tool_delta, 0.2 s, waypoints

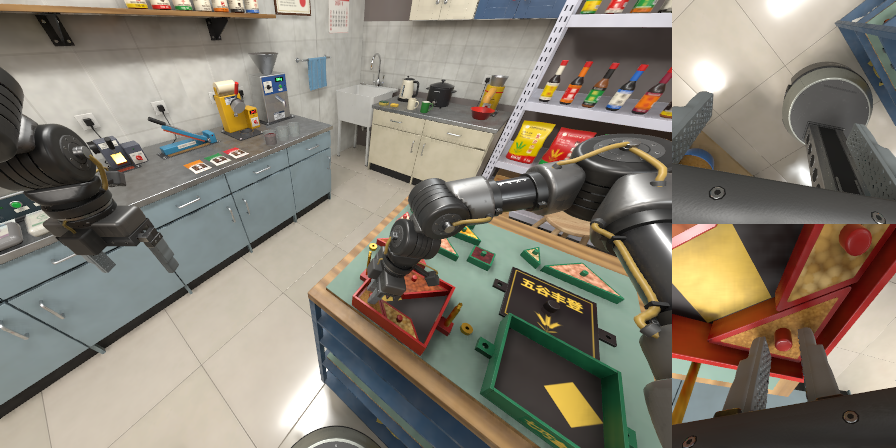R 93 507 310, -27 96 2, -8 0 -100, 24. L -364 329 260, 0 100 0, 100 0 0, 110. Base. Camera 572, 0 66 75, 100 0 0

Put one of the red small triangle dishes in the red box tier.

R497496481500500501500 L500500500 B500500500
